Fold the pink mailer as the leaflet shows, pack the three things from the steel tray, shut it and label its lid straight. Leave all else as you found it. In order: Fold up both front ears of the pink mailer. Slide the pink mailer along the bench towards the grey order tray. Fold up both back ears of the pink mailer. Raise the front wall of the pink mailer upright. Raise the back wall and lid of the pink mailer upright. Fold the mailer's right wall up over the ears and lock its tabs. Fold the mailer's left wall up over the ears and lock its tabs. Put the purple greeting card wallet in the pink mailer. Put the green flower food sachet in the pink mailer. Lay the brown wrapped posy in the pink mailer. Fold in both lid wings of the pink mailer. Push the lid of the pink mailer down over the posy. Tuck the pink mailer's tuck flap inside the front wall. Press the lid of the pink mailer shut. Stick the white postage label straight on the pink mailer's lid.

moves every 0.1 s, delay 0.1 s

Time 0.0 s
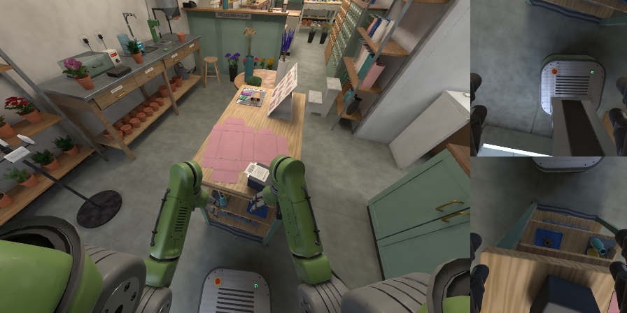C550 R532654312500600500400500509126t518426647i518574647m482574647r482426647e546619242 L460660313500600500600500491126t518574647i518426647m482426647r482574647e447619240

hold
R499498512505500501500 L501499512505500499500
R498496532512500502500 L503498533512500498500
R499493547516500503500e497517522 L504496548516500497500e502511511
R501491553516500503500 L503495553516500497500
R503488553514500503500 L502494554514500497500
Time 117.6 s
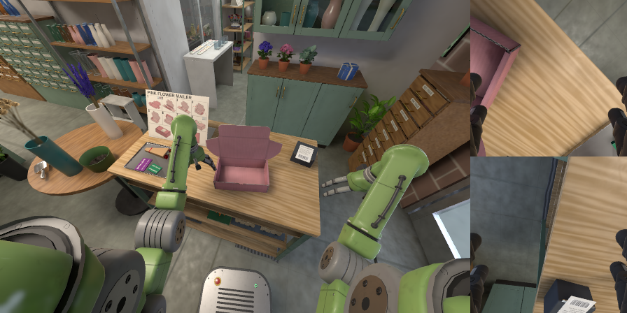C549 R602641324500598518400499509126t519426647i518574646m482574647r482426646e558616260 L452646352499600501409500458126t518574647i518426647m482426647r482573647e447609280

B530542502
B533548502
B533549502
B531545502
B526538502
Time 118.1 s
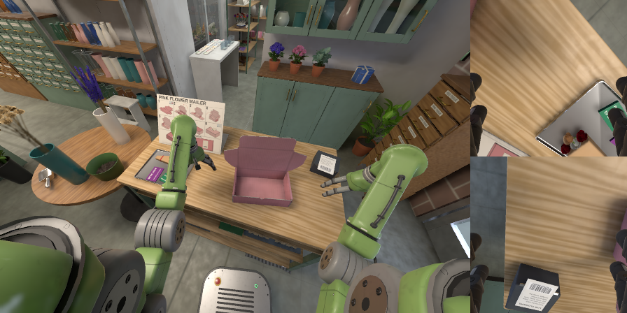C550 R604641322502598517400500509126t519426647i518574646m482574647r482426646e563616256 L454648351500600500409500458126t518574647i518426647m482426647r482573647e451608277

B519528501
B511516500
hold
hold
hold
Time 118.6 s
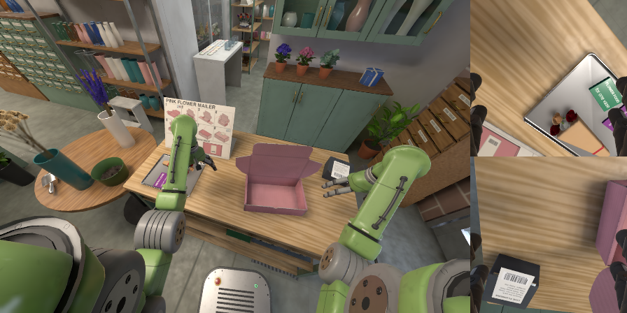C550 R604641322501598518400500509126t519426647i518574646m482574647r482426646e562616256 L454647351500600500409500458126t518574647i518426647m482426647r482573647e451608277

hold
hold
hold
hold
hold
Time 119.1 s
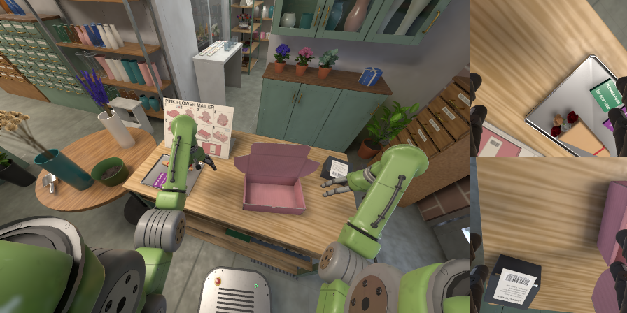C550 R603641323501598518400500509126t519426647i518574646m482574647r482426646e562616257 L454648351500600500409500458126t518574647i518426647m482426647r482573647e450608278

hold
hold
L485502503500505500500t500495500i500505500m500505500r500495500
L468505509500511500500t500490500i500510500m500510500r500490500
L461505511500513500500t500489500i500512500m500511500r500488500
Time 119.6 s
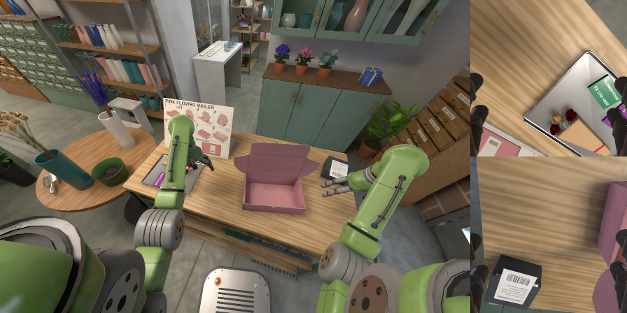C550 R603641323501598518400499509126t519426647i518574646m482574647r482426646e561616258 L449648353500600500407500463126t518571647i518429647m482429647r482570647e448609279

L461505510500513500500t500490500i500511500m500511500r500489500
L462505509500512500500t500493500i500511500m500511500r500489500e487500511
L463504509501512500500t500494500i500511500m500511500r500489500e487495510
L464504509501513501500t500495500i500511500m500511500r500489500e487496511
L464505509501513501500t500494500i500510500m500510500r500496500e486500512
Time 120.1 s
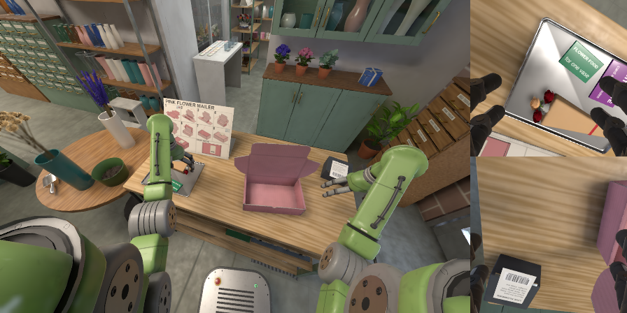C550 R603641323501598518400500509126t519426647i518574646m482574647r482426646e561616257 L427652359501600500401501489091t518556647i518449647m482448647r482551647e440610286

L463504509501512501500t500493500i500504500m500504500r500496500e485502513
L463504510501512501500t500492500i500503500m500504500r500496500
L463504510501512501500t500501500i500505500m500505500r500495500
L463504509500513500500t500491499i500521497m500521497r500480498
L464505509500513500500t500498500i500500499m500500499r500499500
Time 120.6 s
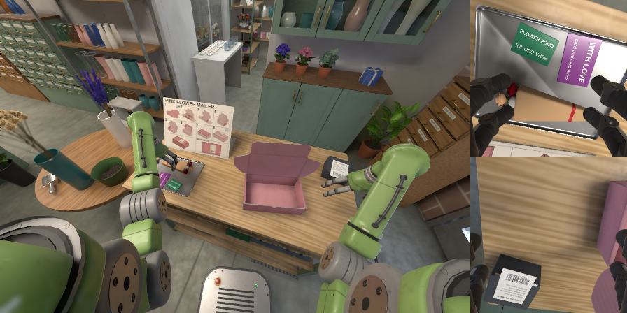C550 R603640323501598518400500509126t519426647i518574646m482574647r482426646e562615257 L407654365501600499401501512072t518549647i518460647m482460647r482541647e431609294

L467504509501512501500t500495500i500501500m500501500r500497500
L479502505501507501500t500501500i500490501m500490501r500509501
Lt500499500r500505500
hold
hold
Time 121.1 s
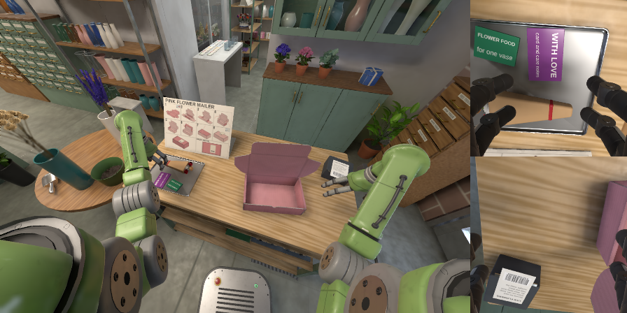C550 R603640323501598518400500509126t519426647i518574646m482574647r482426646e562615257 L397655367500600500403500523072t518545647i518456647m482456647r482544647e427608297

Li500499500
hold
L500510499
L500527499
L501538499
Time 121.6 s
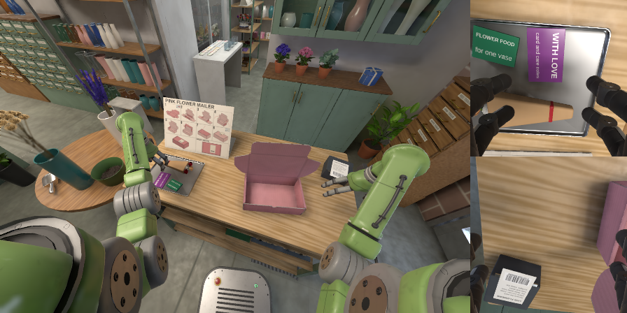C550 R603640323501598518400500509126t519426647i518574646m482574647r482426646e562615257 L397660367500600500403500523073t518544647i518456647m482456647r482544647e427611297

L501538499
L501532499
L500523499
L500517499
L501515499
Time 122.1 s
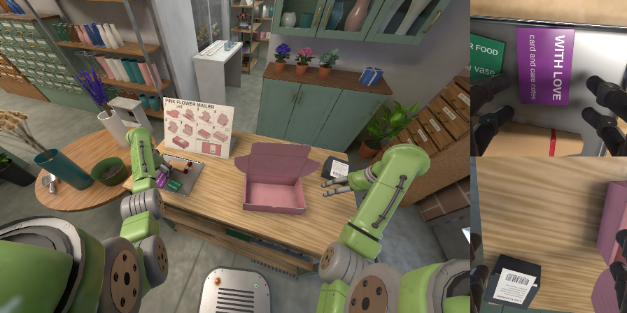C550 R603640323501598518400500509126t519426647i518574646m482574647r482426646e562615257 L398676367500600500403500523073t518544647i518456647m482456647r482544647e427618296

L501512499
hold
L500500499
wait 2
Lt500496500i500505500m500505500r500495500
L500499499
Lt500495500i500505500m500505500r500495500
